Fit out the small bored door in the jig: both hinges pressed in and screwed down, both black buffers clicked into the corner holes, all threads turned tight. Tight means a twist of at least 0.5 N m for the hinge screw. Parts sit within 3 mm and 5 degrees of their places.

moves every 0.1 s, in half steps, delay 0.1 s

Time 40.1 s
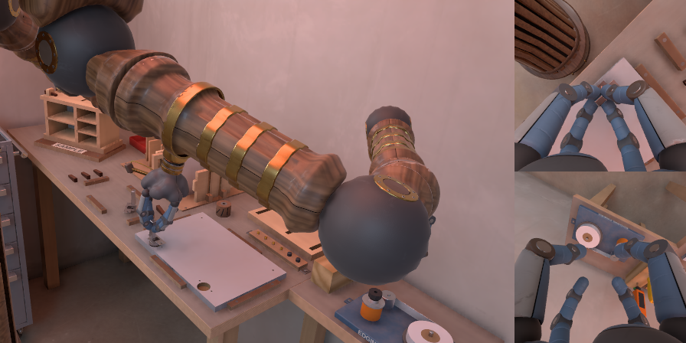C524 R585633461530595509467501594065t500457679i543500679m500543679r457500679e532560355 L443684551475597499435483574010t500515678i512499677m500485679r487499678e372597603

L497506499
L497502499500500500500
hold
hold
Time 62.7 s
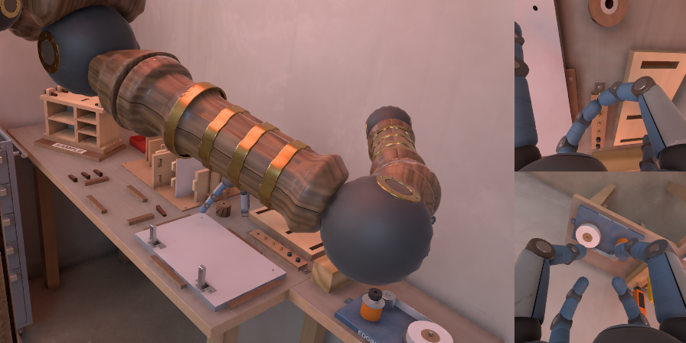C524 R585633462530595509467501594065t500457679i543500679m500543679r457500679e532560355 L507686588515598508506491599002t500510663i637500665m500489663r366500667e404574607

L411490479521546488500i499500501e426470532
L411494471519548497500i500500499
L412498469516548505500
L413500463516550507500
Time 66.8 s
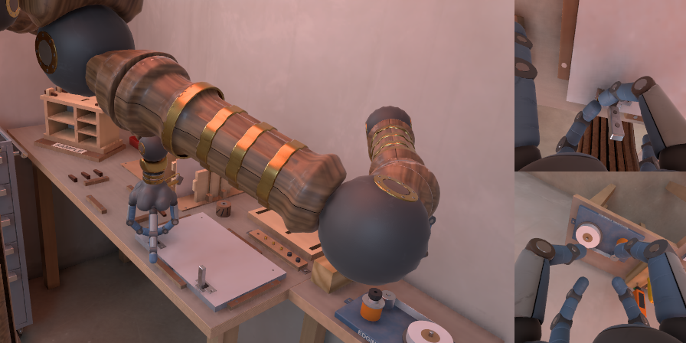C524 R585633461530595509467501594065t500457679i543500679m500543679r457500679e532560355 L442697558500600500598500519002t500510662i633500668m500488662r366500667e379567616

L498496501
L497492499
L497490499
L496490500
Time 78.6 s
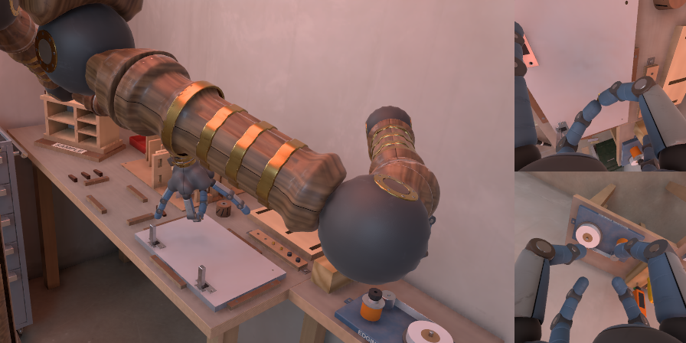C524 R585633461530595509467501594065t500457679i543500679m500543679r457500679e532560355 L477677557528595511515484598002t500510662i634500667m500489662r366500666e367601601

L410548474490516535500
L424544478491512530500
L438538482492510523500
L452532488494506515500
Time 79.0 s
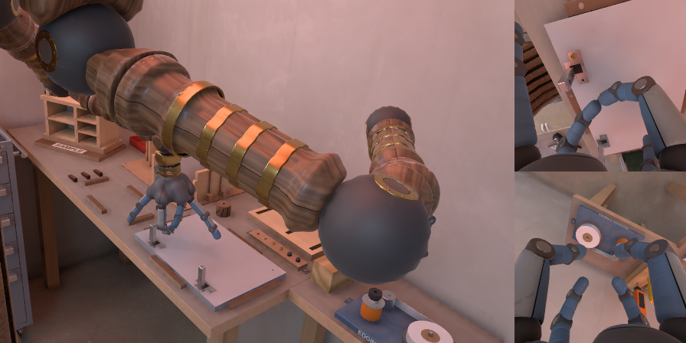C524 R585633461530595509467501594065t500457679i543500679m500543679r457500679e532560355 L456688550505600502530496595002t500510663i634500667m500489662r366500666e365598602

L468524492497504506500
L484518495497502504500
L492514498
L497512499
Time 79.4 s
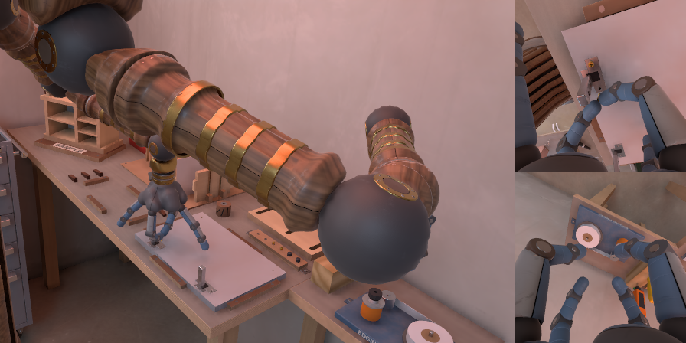C524 R585632461530595509467501594065t500457679i543500679m500543679r457500679e532560355 L450693549500600500532500595002t500510663i634500667m500489662r366500666e363599602

L498508501
L498504501
L497502499
hold
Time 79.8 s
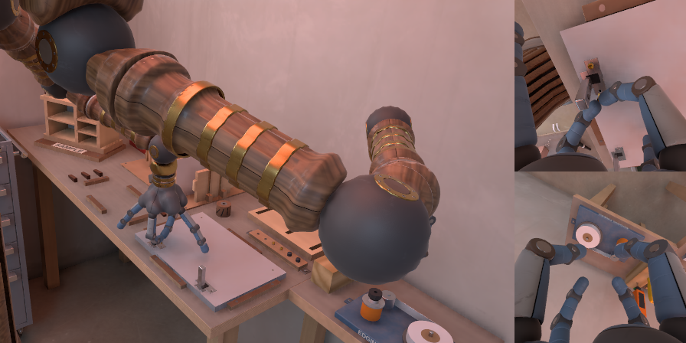C524 R585633461530595509467501594065t500457679i543500679m500543679r457500679e532560355 L450695549500600500532500595002t500510663i634500667m500489662r366500666e364600602

hold
L498502501
L501504502
L500506500
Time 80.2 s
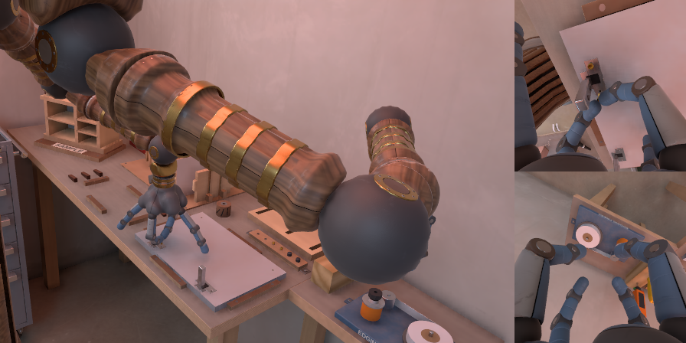C524 R585633461530595509467501594065t500457679i543500679m500543679r457500679e532560355 L450695549500600500532500595002t500510663i634500667m500489662r366500666e364600602

L497506499
L496506500t500498499i499500500m499502500r500500501
L496504502
L498502501
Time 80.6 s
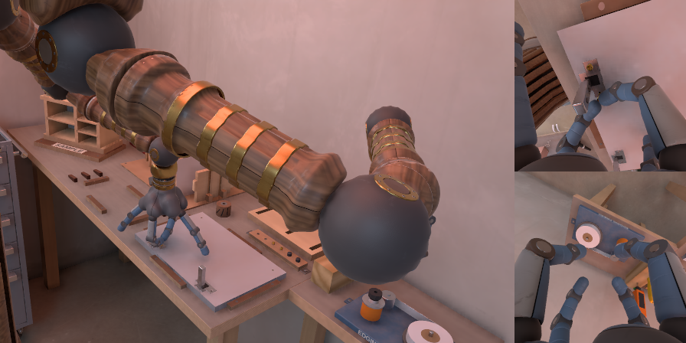C524 R585633461530595509467501594065t500457679i543500679m500543679r457500679e532560355 L450697549500600500532500595002t500510663i633500667m500489663r365500666e364600601

L497504499
L497504499m500503498
L496504502
L496506502
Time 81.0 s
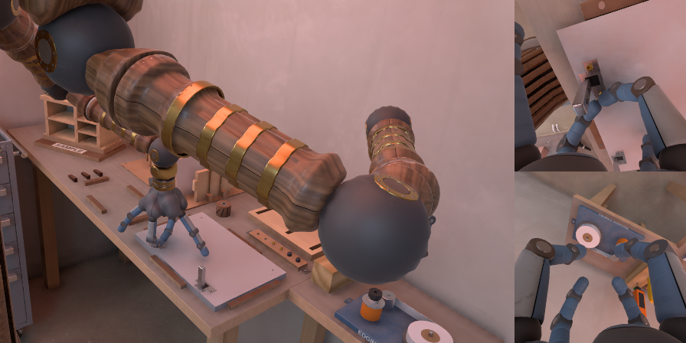C524 R585633461530595509467501594065t500457679i543500679m500543679r457500679e532560355 L450697549500600500532500595002t500510662i633500667m500488664r366500667e364600601

L496508502
hold
hold
L497506504
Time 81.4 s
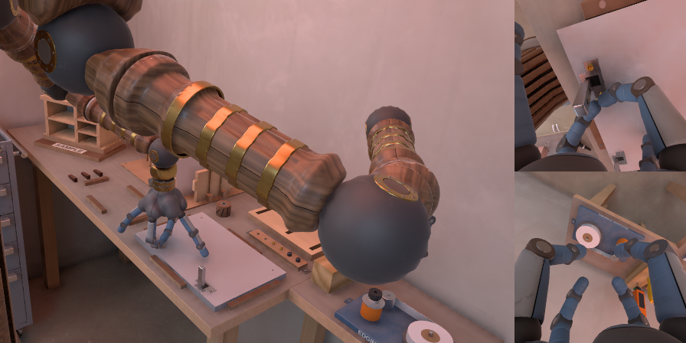C524 R585633461530595509467501594065t500457679i543500679m500543679r457500679e532560356 L450697548500600500532500595002t500509661i633500667m500487664r366500667e364601601

hold
Lt500501501m501505497
hold
hold
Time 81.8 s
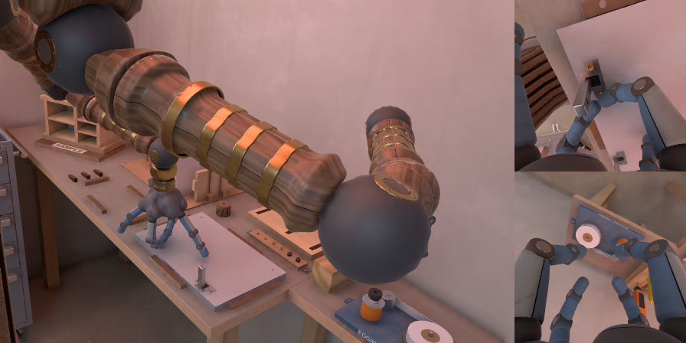C524 R585633461530595509467501594065t500457679i543500679m500543679r457500679e533560356 L450697548500600500532501595002t500509661i633500667m500487663r366500667e364601601

L497502504
L497498504
L496494502t500499500m500504498
L496490502
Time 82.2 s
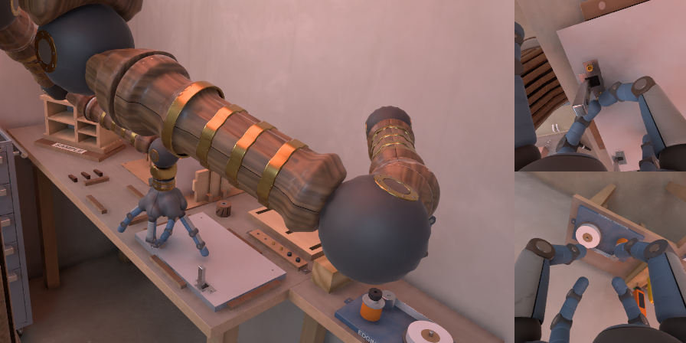C524 R585633461530595509467501594065t500457679i543500679m500543679r457500679e533560356 L450697549500600500532500595002t500510662i633500667m500488663r366500667e364600601

L497490499
L497490499
L497492499e499504498
Lm499502499
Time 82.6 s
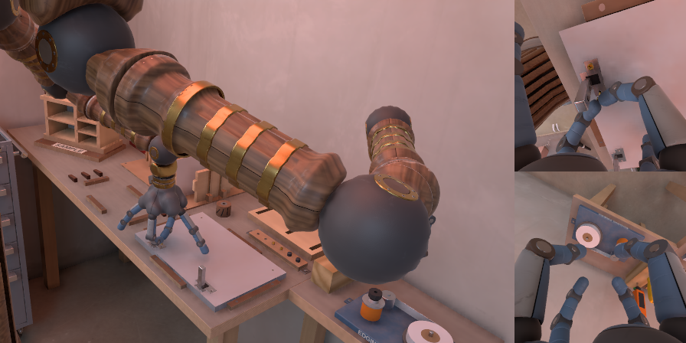C524 R585633461530595509467501594065t500457679i543500679m500543679r457500679e532560355 L450695549500600500532500595002t500510662i633500667m500489663r366500667e364600602

L497496499
hold
hold
hold
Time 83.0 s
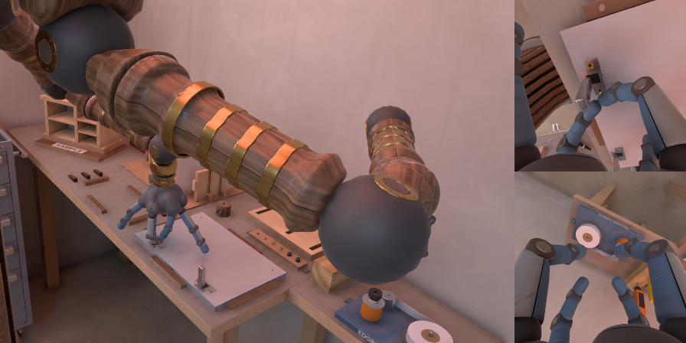C524 R585633461530595509467501594065t500457679i543500679m500543679r457500679e532560355 L450694549500600500532500595002t500510662i633500667m500488664r366500667e363600601

L496504497
L497506495
L498506496
L497506499
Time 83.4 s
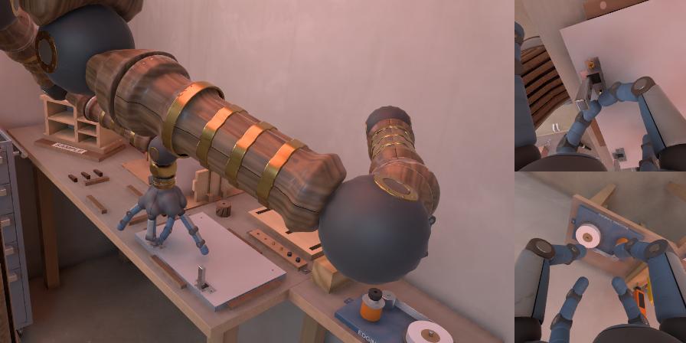C524 R585633461530595509467501594065t500457679i543500679m500543679r457500679e532560355 L450695548500600500532500595002t500510662i633500667m500488664r366500667e363601601

L497504499
L497504499
L498504501
hold
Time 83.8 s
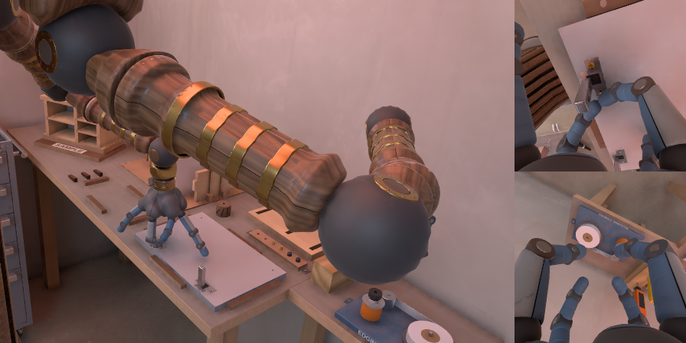C524 R585633461530595509467501594065t500457679i543500679m500543679r457500679e532560355 L450697548500600500532500595002t500510662i633500667m500488664r366500667e364601601

hold
L496500500
L496502502
hold
hold
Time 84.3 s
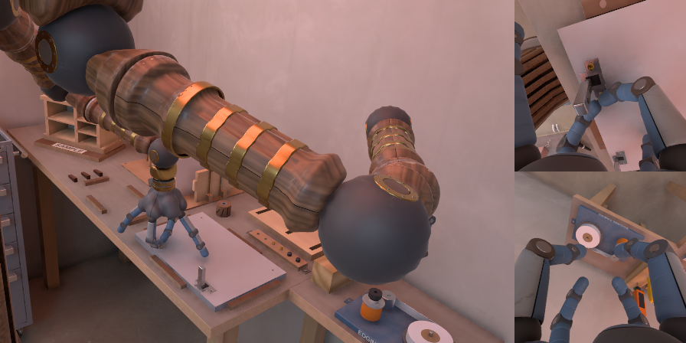C524 R585633461530595509467501594065t500457679i543500679m500543679r457500679e532560355 L450697548500600500532500595002t500510662i633500667m500488664r366500667e364601601

L499500498
L498500496
L495500498
L494500501
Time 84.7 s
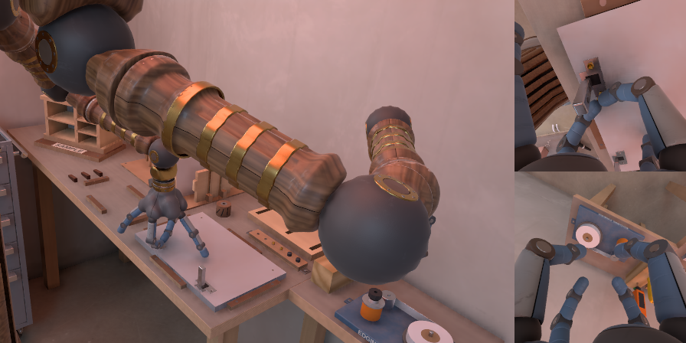C524 R585633461530595509467501594065t500457679i543500679m500543679r457500679e532560355 L450697548500600500532500595002t500510662i633500667m500488664r366500667e364602600

hold
L498500501
L499500503
L499502503
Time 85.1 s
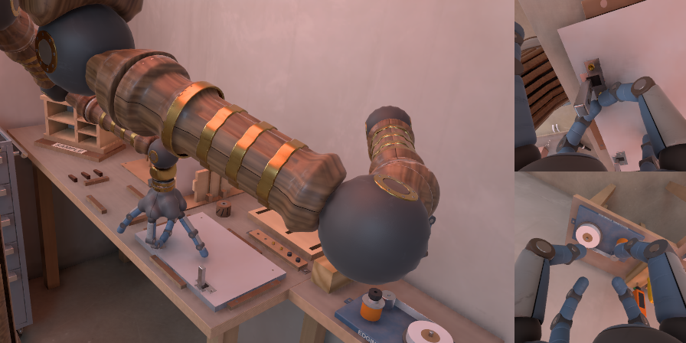C524 R585633461530595509467501594065t500457679i543500679m500543679r457500679e532560355 L450698548500600500532500595002t500510662i633500667m500488664r366500667e364601600

hold
Lt500498499m501503497
L496502502
hold
Lm500503498
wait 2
Lt500499499m500502499
Lt500500499m501500500
Lt500501500m500499500
Lt500502500m500498500
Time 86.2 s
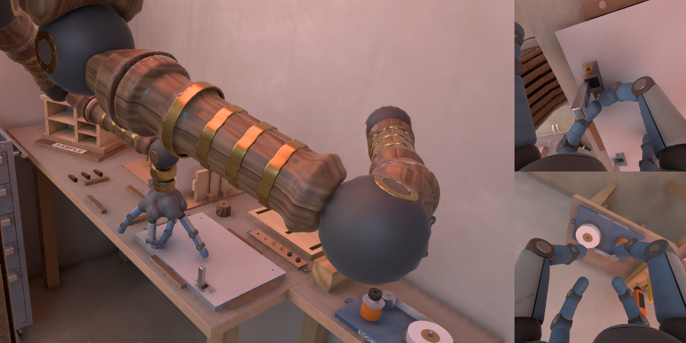C524 R585633461530595509467501594065t500457679i543500679m500543679r457500679e532560355 L450698549500600500532500595003t500510662i633500667m499488663r366500667e363601600

L498500501t500503500m500497500
L498500501t500504500m500496500
Lt500507500i505500497m501492500r495500496
Li509500494m501495500r492500494
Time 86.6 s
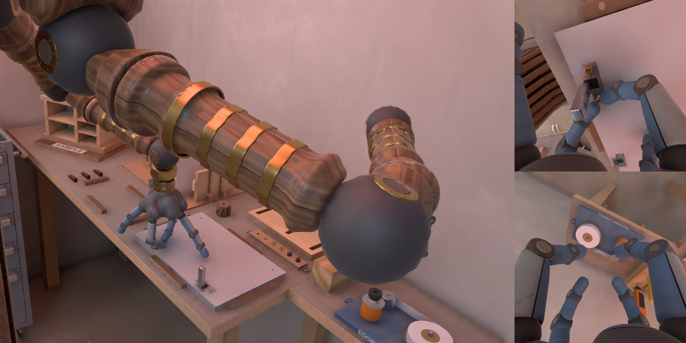C524 R585633461530595509467501594065t500457679i543500679m500543679r457500679e532560356 L450698549500600500532500595010t500514662i634500667m499485662r366500667e363601601

Li509500493r491500493
Li506500495r493500494
Li504500496
hold
